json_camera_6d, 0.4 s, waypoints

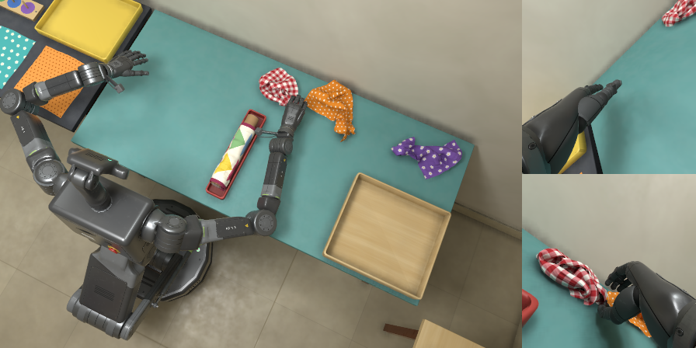R 132 -279 1731, 23 -42 88, 25 -85 -47, 40, tips 15 19 124, 21 74 125, 4 74 125, -13 76 122, -27 77 109. L -506 -379 1661, 4 20 98, -57 81 -15, 37, tips 72 -88 84, 25 -134 107, 4 -145 110, -17 -141 101, -39 -123 86. Base. Camera 1626, 1 -28 -96
{"right": {"position": [0.132, -0.279, 1.731], "rotation": [-0.941, -0.328, 0.087, 0.251, -0.846, -0.471], "gripper": 0.040, "thumb": [0.015, 0.019, 0.124], "index": [0.021, 0.074, 0.125], "middle": [0.004, 0.074, 0.125], "ring": [-0.013, 0.076, 0.122], "little": [-0.027, 0.077, 0.109]}, "left": {"position": [-0.506, -0.379, 1.661], "rotation": [0.822, 0.551, -0.145, -0.569, 0.809, -0.147], "gripper": 0.037, "thumb": [0.072, -0.088, 0.084], "index": [0.025, -0.134, 0.107], "middle": [0.004, -0.145, 0.110], "ring": [-0.017, -0.141, 0.101], "little": [-0.039, -0.123, 0.086]}, "base": [0.000, 0.000, 0.000]}

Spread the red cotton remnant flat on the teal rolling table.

{"right": {"position": [0.132, -0.279, 1.731], "rotation": [-0.941, -0.328, 0.087, 0.251, -0.846, -0.471], "gripper": 0.040, "thumb": [0.015, 0.019, 0.125], "index": [0.021, 0.075, 0.125], "middle": [0.004, 0.075, 0.125], "ring": [-0.013, 0.076, 0.122], "little": [-0.027, 0.077, 0.109]}, "left": {"position": [-0.506, -0.379, 1.661], "rotation": [0.822, 0.551, -0.146, -0.569, 0.809, -0.147], "gripper": 0.096, "thumb": [0.018, 0.012, 0.123], "index": [0.021, -0.106, 0.124], "middle": [0.004, -0.107, 0.125], "ring": [-0.012, -0.108, 0.121], "little": [-0.028, -0.105, 0.102]}, "base": [0.000, 0.000, 0.000]}
